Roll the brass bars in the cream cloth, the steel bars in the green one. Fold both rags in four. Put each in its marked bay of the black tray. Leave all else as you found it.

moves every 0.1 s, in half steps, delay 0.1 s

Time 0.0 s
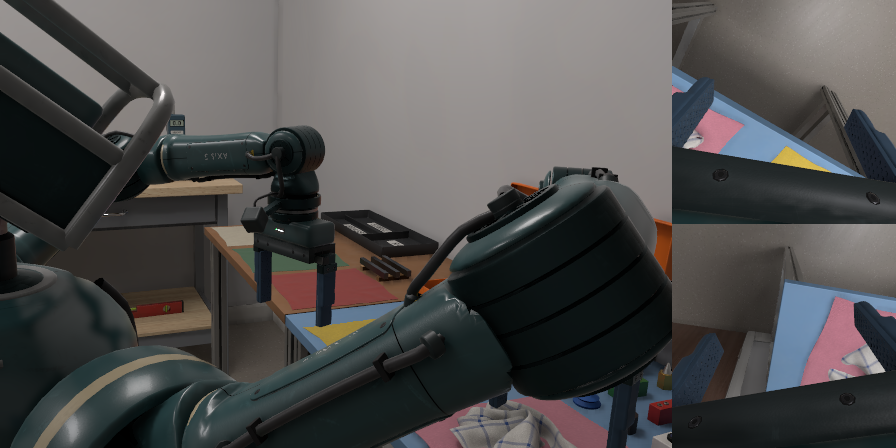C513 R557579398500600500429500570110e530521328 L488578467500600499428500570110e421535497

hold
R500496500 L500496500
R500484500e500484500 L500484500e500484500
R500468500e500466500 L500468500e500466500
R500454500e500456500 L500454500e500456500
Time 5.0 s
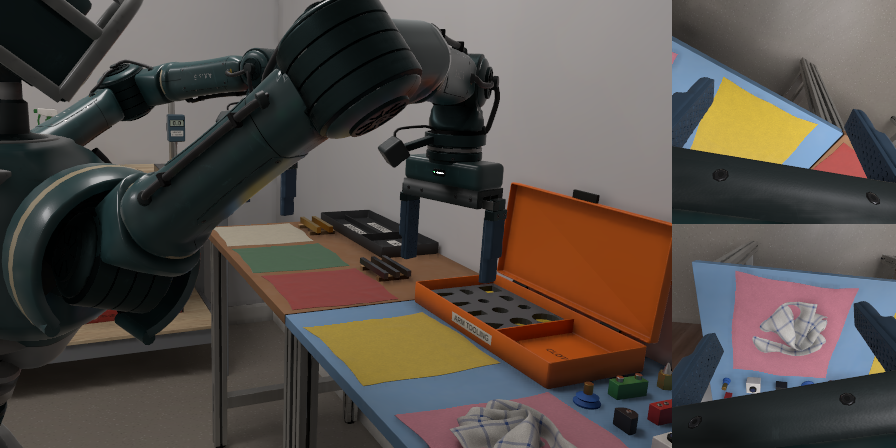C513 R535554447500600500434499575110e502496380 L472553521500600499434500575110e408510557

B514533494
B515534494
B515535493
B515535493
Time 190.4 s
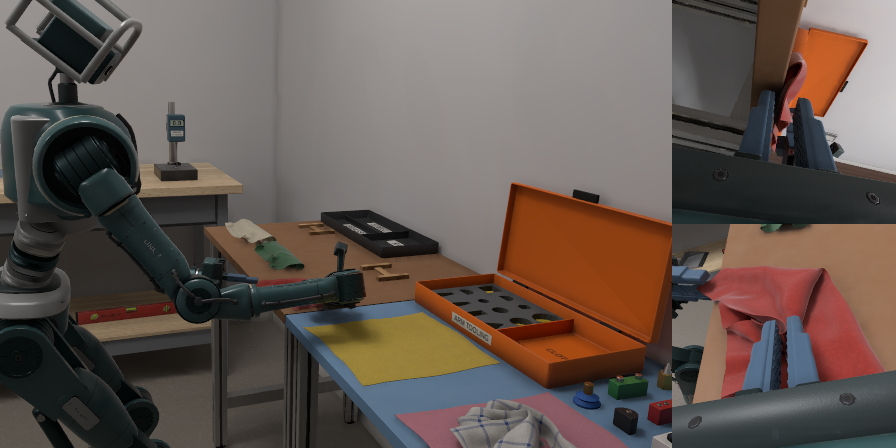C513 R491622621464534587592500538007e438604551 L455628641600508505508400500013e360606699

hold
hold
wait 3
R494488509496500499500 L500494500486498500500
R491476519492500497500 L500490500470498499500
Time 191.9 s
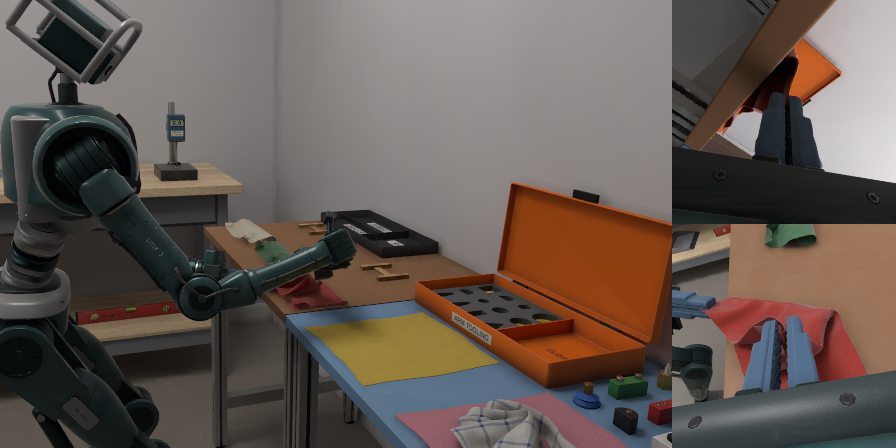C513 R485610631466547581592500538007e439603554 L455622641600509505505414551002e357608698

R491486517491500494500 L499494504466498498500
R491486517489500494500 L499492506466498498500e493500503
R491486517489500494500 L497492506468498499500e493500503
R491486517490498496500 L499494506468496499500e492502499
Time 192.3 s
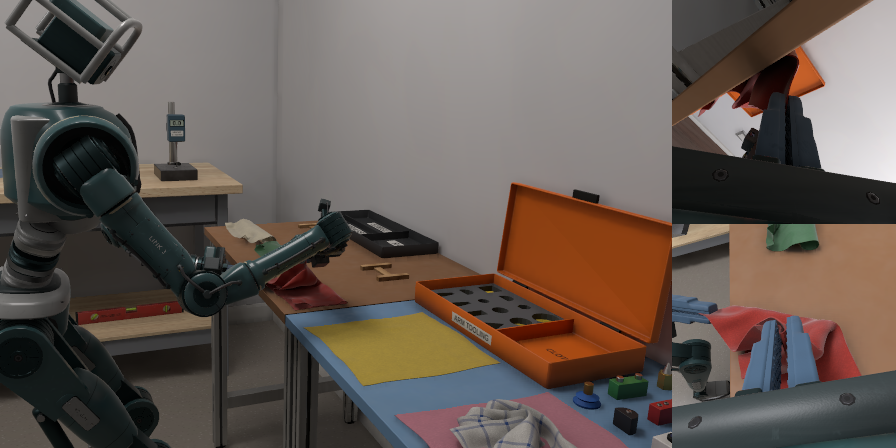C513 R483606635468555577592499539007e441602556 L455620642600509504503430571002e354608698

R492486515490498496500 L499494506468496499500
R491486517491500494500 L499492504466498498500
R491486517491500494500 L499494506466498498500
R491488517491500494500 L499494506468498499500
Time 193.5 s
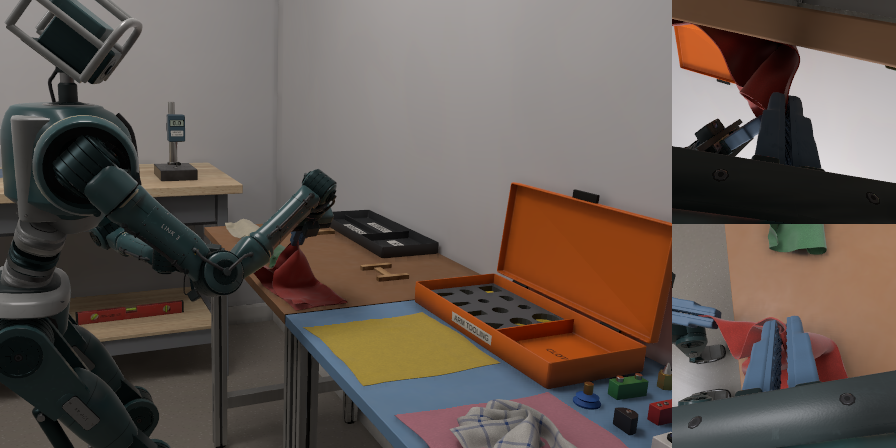C513 R478600645474575561590497542007e446595564 L454618646599509505495500600002e346610696

R496504512487496492500 L495504507468498499500
R496504512489496492500 L496504510468496499500e488502500
R494502511489498492500 L497504508468496499500
R494502511487498494500 L497504508466498498500
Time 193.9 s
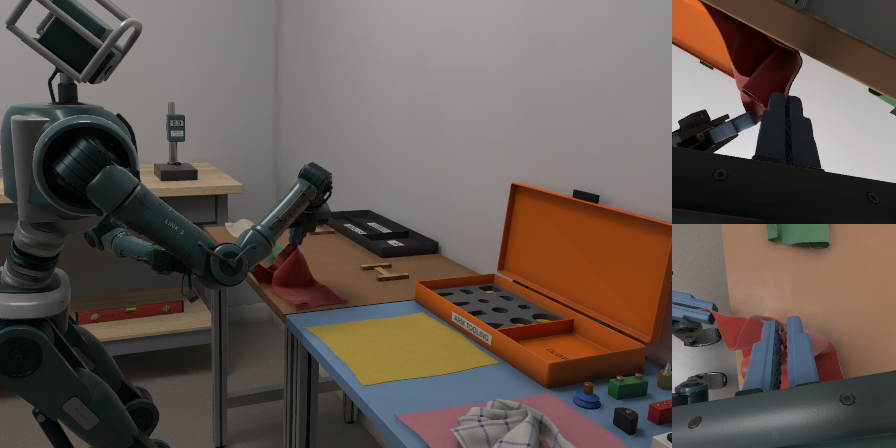C513 R477601647478582553589496545007e448592568 L453618648599509505493525597002e343610695

R496502512487498494500 L497504508466498498500
R496504512489496492500 L496504510468496499500
R496504510489496492500 L497504508468496499500
R494502511489498492500 L497502508468498497500e488500498
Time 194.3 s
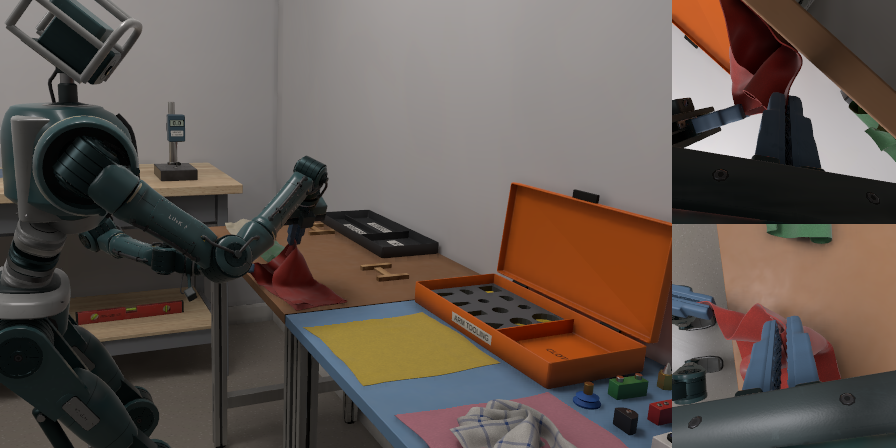C513 R476601650481588544588495548007e449589571 L452619650599509505491549587002e339611694

R494504511487498494500 L495504507466498498500
R496504512487498494500 L496506510466496498500
R496506512489496492500 L497506506468496499500
R494508511489496494500 L497508506468498499500
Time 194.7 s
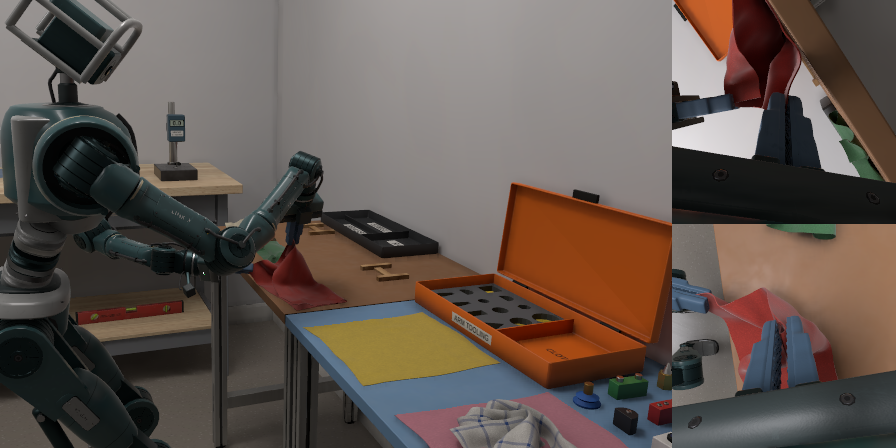C513 R475602652485592535587495550007e450586575 L451620652599509505490570571002e336612692

R494510513489496494500 L497510506466498498500
R494512513489496494500 L497512506466496498500e487502492
R496512513489496494500 L497512506468496499500
R496512513489496494500 L497512508468498499500
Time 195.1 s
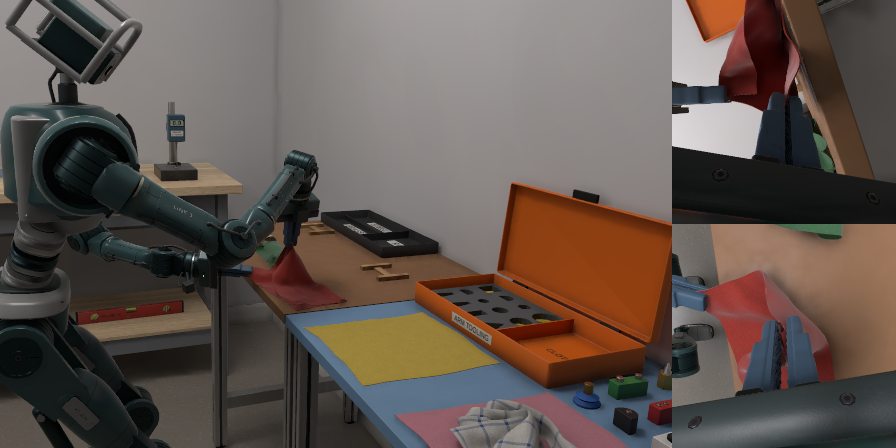C513 R474604655488595527585495553007e450584578 L451622653599509505490584553002e334612691

R494512513489494494500 L497512506466498498500
R494510511487494494500 L497512506466496498500
R494510513489496494500 L497510506468496499500
R494512513489496492500 L495512505468498499500e475510466
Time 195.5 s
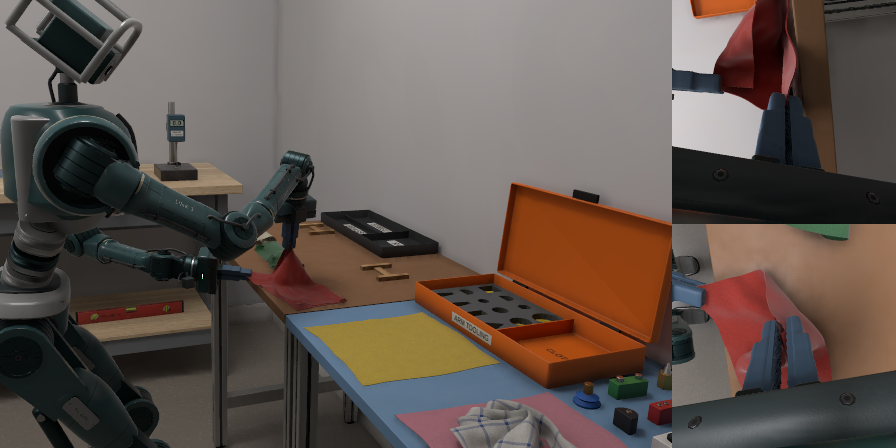C513 R473607657492598518582497557007e450581583 L450625654599509505490595530002e331613687

R496512513489496492500 L497512506466498496500e470512450
R496510512489496494500 L497512506470496497500e474510451
L497508504482498499500e484506471
R500502502 Le493502491
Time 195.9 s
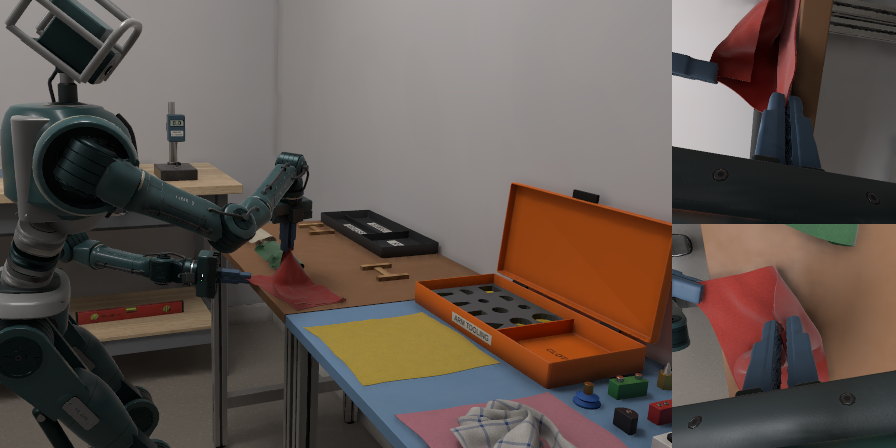C513 R472609661497600508580498560007e448578589 L449628655600509505491600504002e325615678

hold
hold
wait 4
L498500502502500500513e497500493
L496500501504500501524e492500489
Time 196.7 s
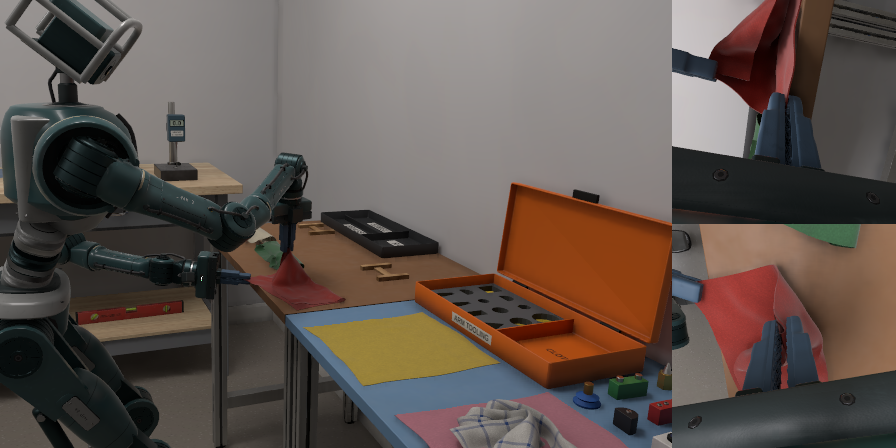C513 R472610661497600508580498560007e448578589 L449628655600509505491600503002e325615677

L490500498504500501500e486500486
L484502497504500501513e479500482
L474500500e466496472
L464500498500500500505e454492460
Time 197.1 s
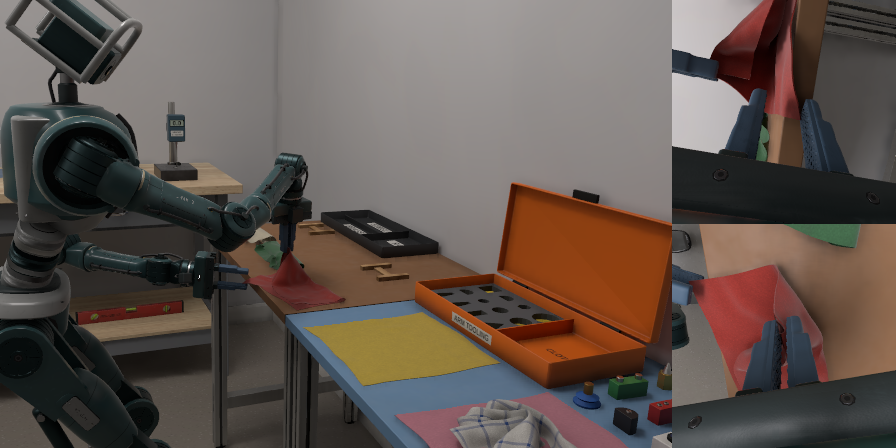C513 R472610661497600508580498560007e448578589 L446628655599509505491599506031e319615673

L462500498e451488453
L466502498500500500504e459488455
L478502500e475492468
Le490498484
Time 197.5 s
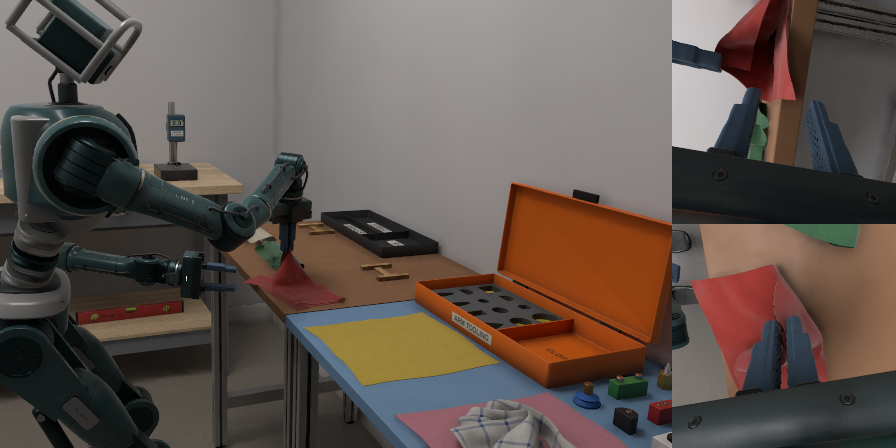C513 R472610661497600509580498560007e448578589 L439628655599509504491599506040e311612664

hold
hold
hold
R484506499496500497500
R466512498490500496500
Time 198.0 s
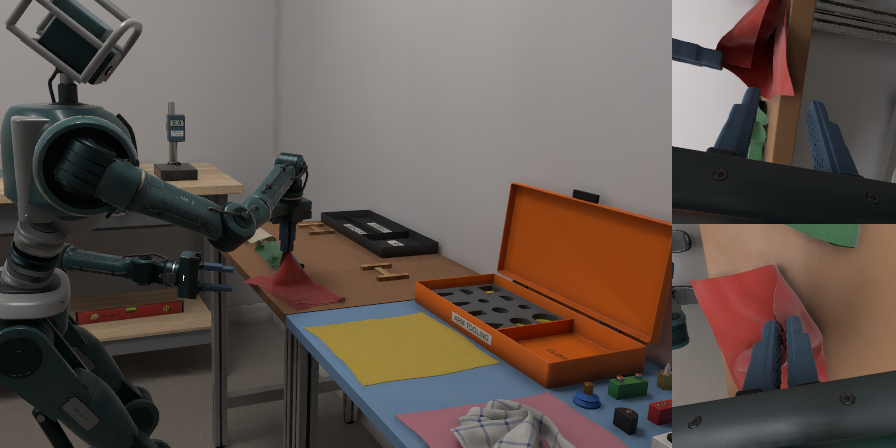C513 R471610660497600508580498559007e448579589 L438628655600509504491599506040e311613663

R460514498490500496500e496506501
R460514498490500496500e503498496 Le500500500
R462516494e505500493
R465518492496500499500e504504487 Le501500504
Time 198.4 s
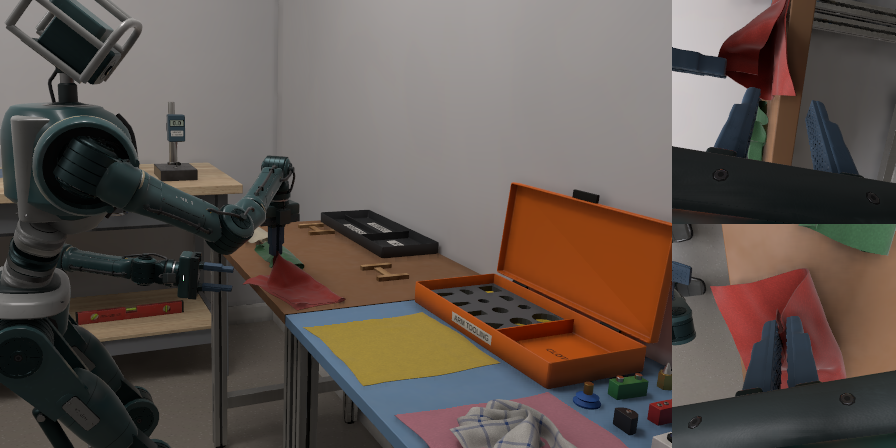C513 R463613660500600501580499560007e448580588 L438628655600509504491599506040e310612660

R467520489e500514486
R471522491e496520487
R477524492
R483524493
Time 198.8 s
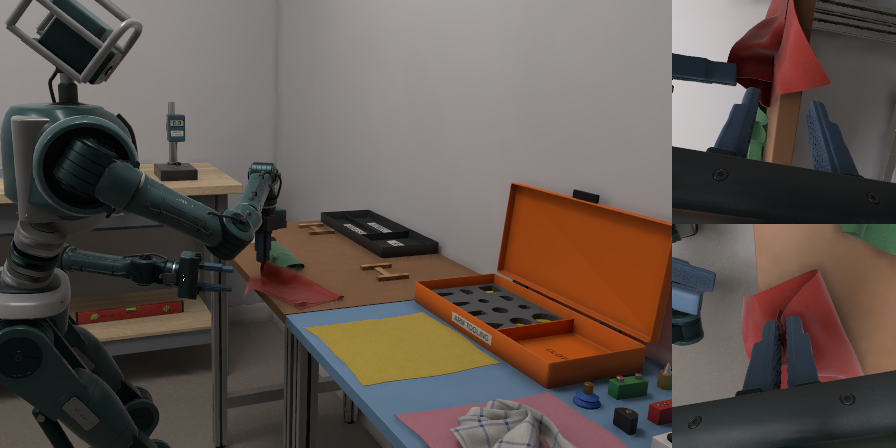C513 R456617658500600500580500560007e447582586 L438628655600509504491599506040e310613662

R490524496
R498522502
R505520505
R509516508
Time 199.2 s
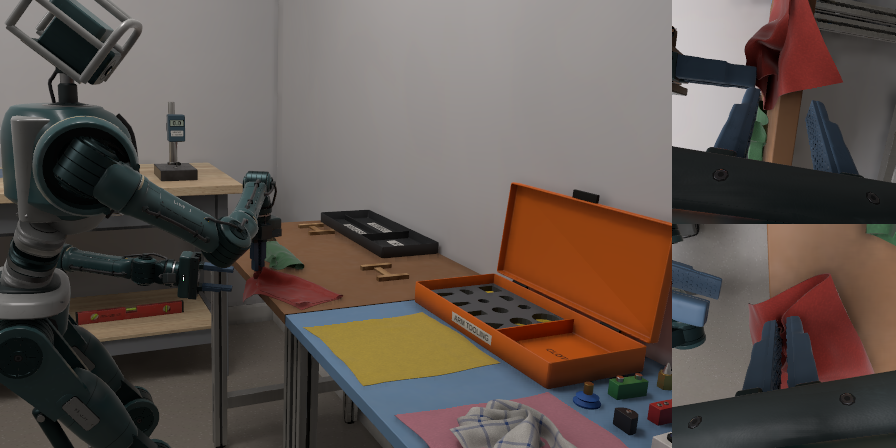C513 R454623657500600500580500560007e446585584 L438628655600509504491599506040e310613662

R513514508
R515510508
R510506504
R502502500500500500500
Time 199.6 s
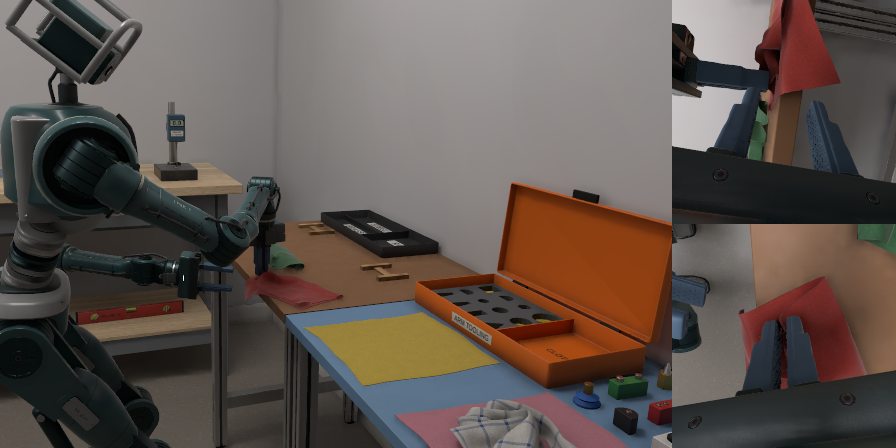C513 R457625659500600500580500560007e446585586 L438628655600509504491599506040e310613662

R500500500
hold
hold
R502488502497496506500
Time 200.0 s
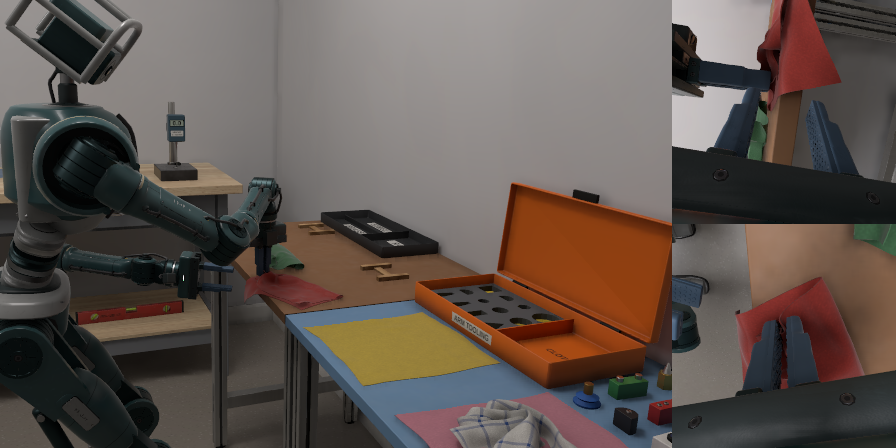C513 R457626659500600500580500560007e446585586 L438628655600509504491599506040e310613662

R503478505496494513500
R505474507495492517500
R505476507493492515500e509462522
R500480502493492517500e511460518
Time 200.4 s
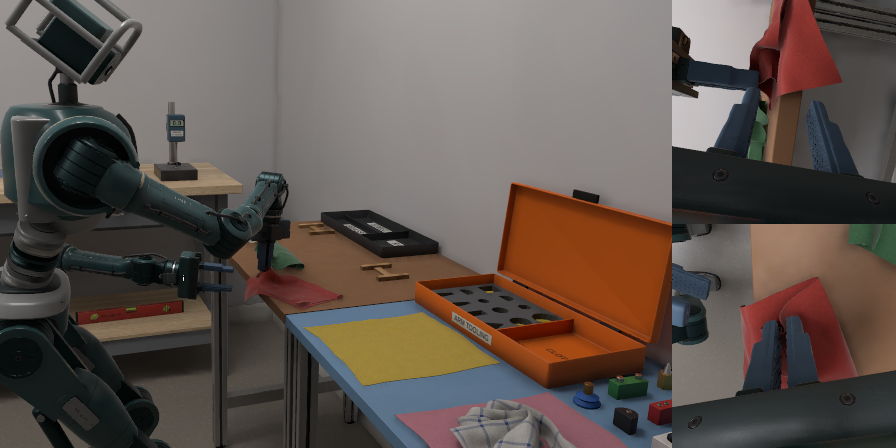C513 R458621660490599496576510564007e447578590 L438628655600509504491599506040e310613662

R496484497492494523500e509462518 Le501500508
R495488495492494525500e505462519
R494488497492494525500e500462522 Le501500504
R492488497492494525500e495462530
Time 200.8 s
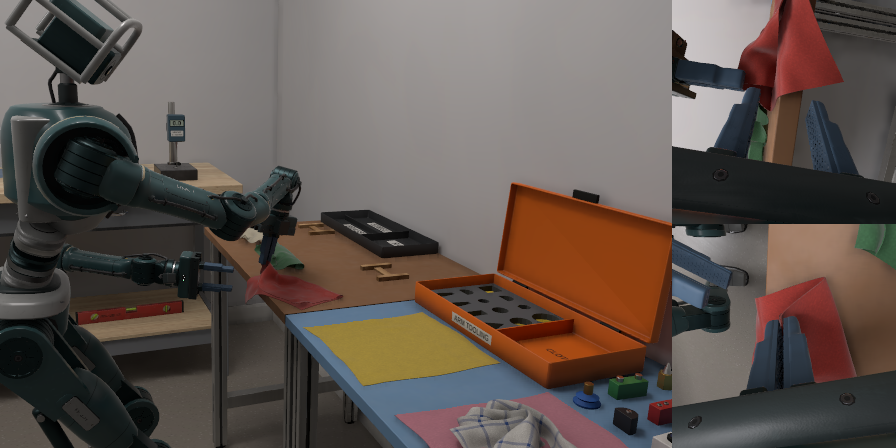C513 R457618660474596489570527566003e448570595 L438628655599509505491599506040e310612662

R494490497492494523500 Le502500511
R496492497495496515500
hold
hold
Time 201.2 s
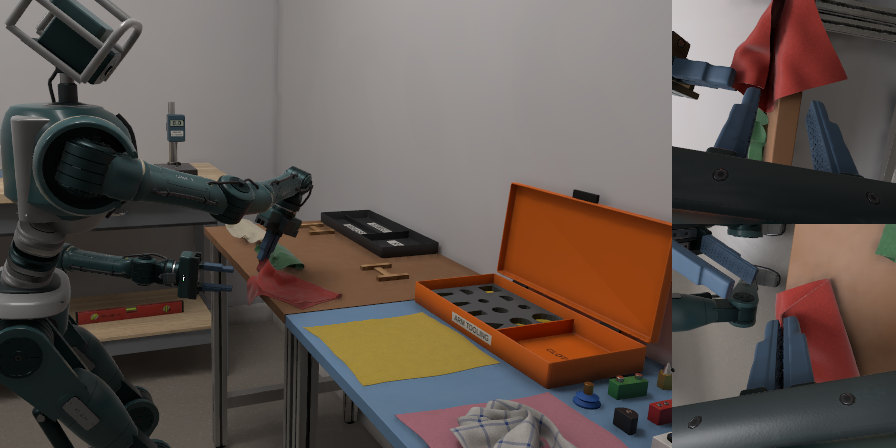C513 R456616659461591484563539567003e446566600 L438628655600509504491599506040e311612663

hold
hold
L500500500502500500500
L496500501512500502500
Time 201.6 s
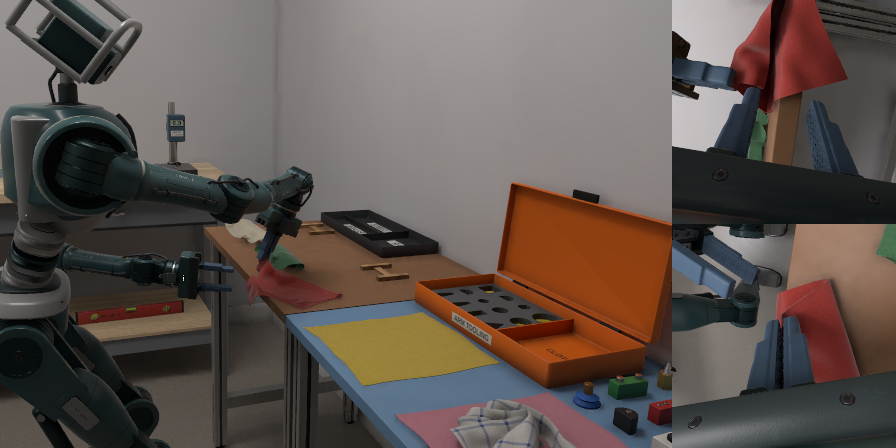C513 R456616659461591484563539567003e446565600 L438628655599509505491599507040e311612663

L493498503524502502500
L491500503528502501500
L491500505528502501500e493494515
L491498505528502501500
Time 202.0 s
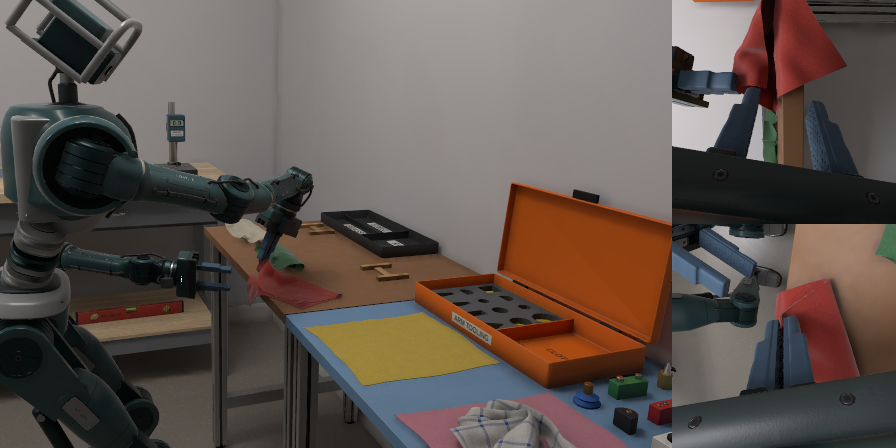C513 R456616659461591484563539567003e446565600 L436628655599509505490596526040e309611665

L491498507528502501500
L477500515528498503500
L461498526528494503500
L448498534528492503500
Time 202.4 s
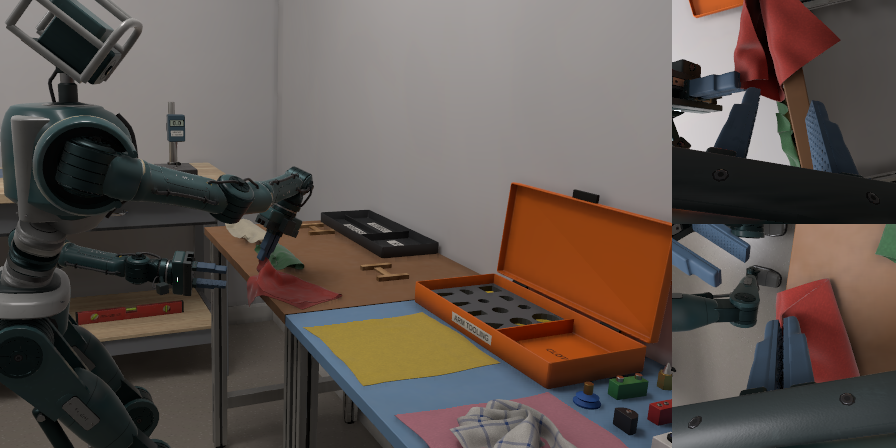C513 R456616659461591484563539567003e446565600 L431628659599509508488588547040e305608668

L448496536524490502500
L466498523514494500500
hold
hold
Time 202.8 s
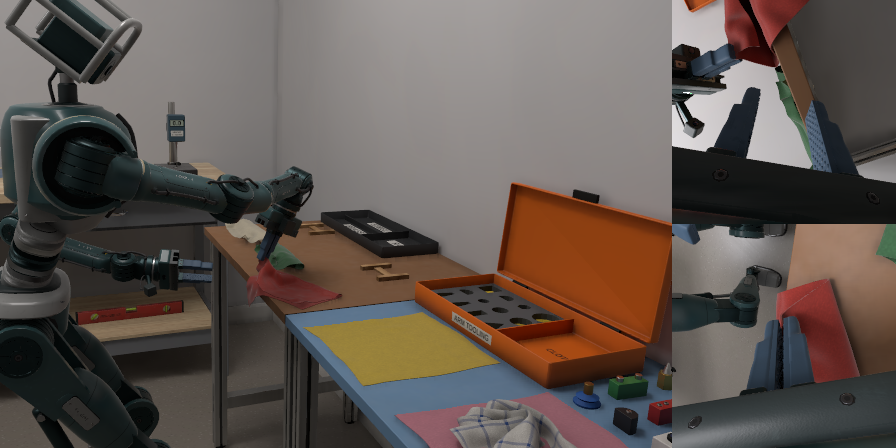C513 R456616659461591484563539567003e446565600 L424627664599509513485582556040e299603673

hold
R491500492
R484502485
R481504481e520518467
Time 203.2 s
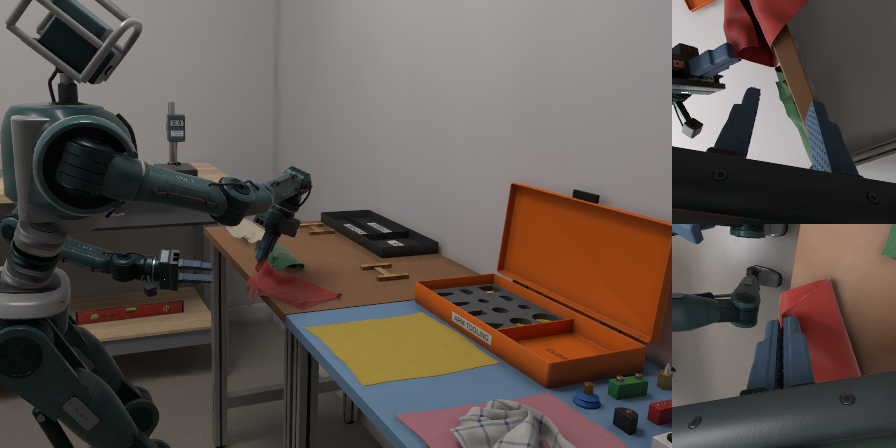C513 R455616658461591484563539567003e447567598 L424627664599509513485582556040e299603673

R481504483e519510469
R480504485e512512474
R482506485e510512477
R488514488e507508483
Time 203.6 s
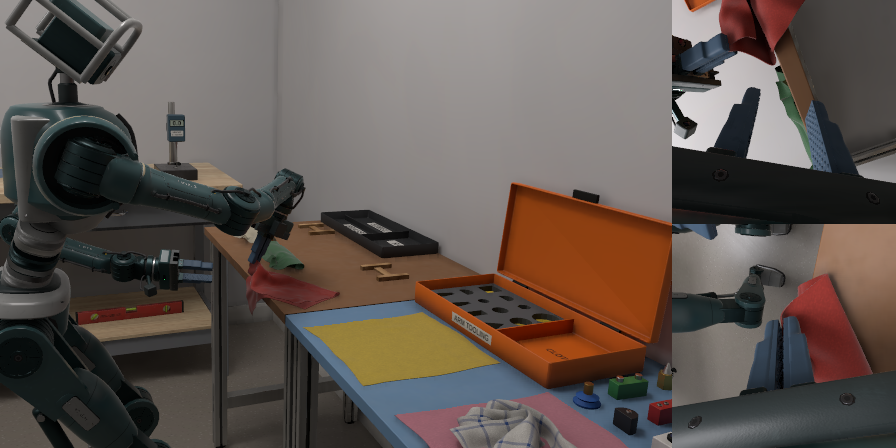C513 R451617654461591484563539567003e450570592 L424627664599509513485582556040e299604673

R493520495e504504490
R496522497
R500520500
R504518503
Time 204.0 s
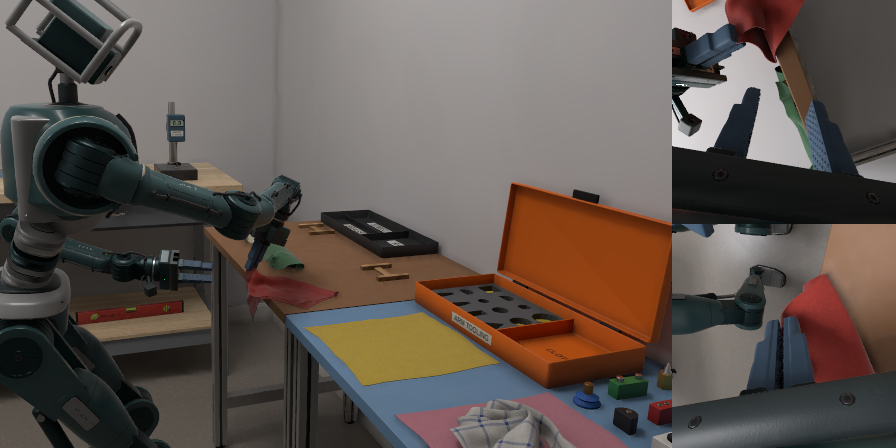C513 R449622653461591484563539567003e451572589 L424627664599509513485582556040e299604673

R507516507
R511516508
R511514508
R507508505
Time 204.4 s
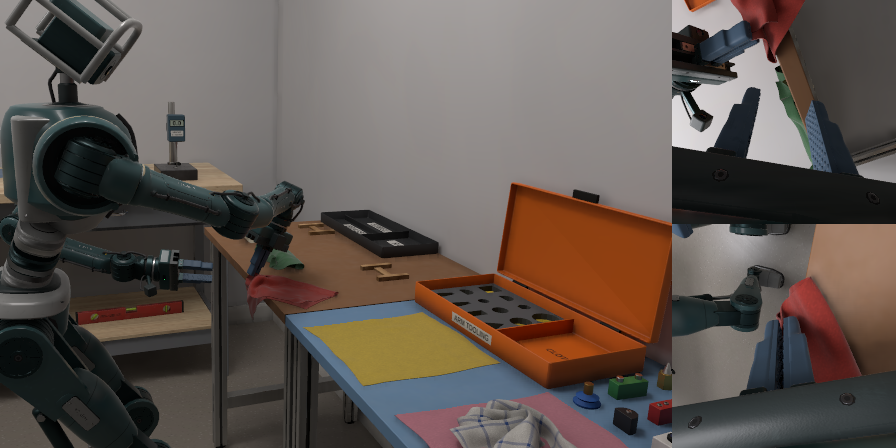C513 R451625655461591484563539567003e449572592 L424627664599509513485582556040e299604673

hold
hold
hold
hold
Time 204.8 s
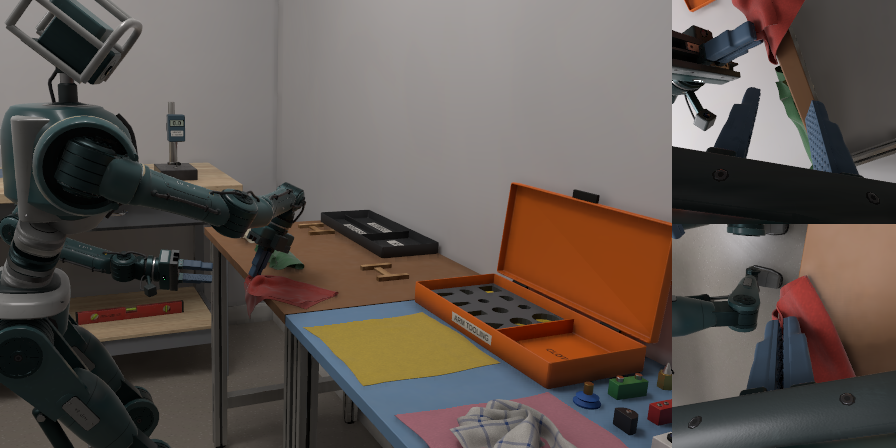C513 R452625655461591484563539567003e449572592 L424627664599509513485582556040e299604673

hold
hold
hold
hold
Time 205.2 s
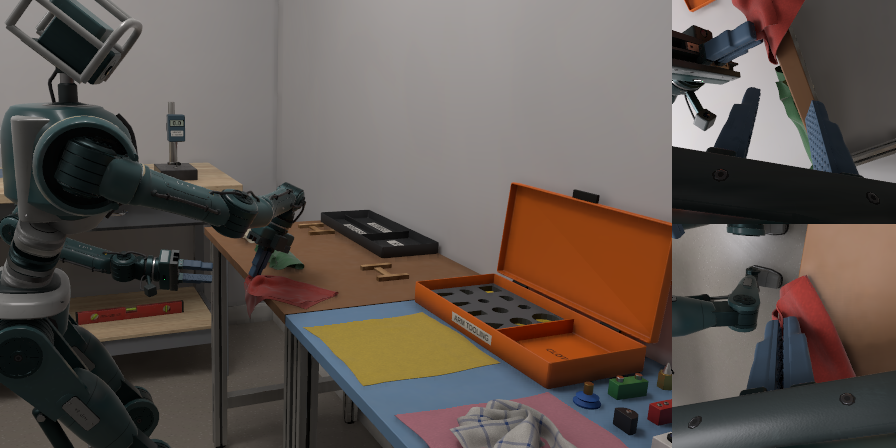C513 R452625655461591484563539567003e449572592 L424627664599509513485582556040e299604673

hold
hold
R504502503
R507504505
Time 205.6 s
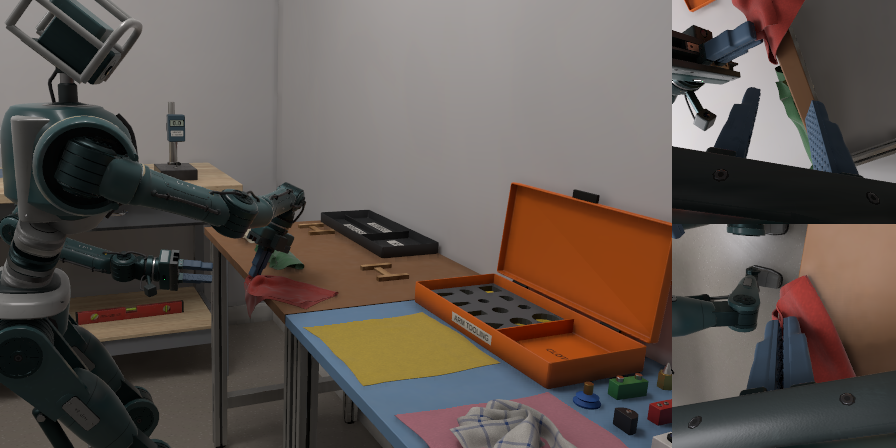C513 R452625655461591484563539567003e449571593 L424627664599509513485582556040e299604673

R506504503
R504504503
R504506503
R502506500
